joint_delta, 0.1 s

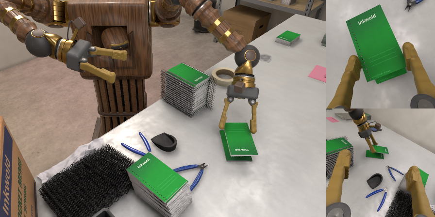R joints 126 19 53 84 40 -30 79, 547 84 1003, 17 96 -23, 98 -18 -1, 100. L joints 128 -1 -43 88 88 -51 85, 592 431 816, 58 -13 -80, -20 -98 1, 76. Torso joints 189. Camera 1170 191 1367, -77 2 -64, 2 100 0

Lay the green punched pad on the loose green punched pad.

R500500500501500501499500 L495509516548544516425490
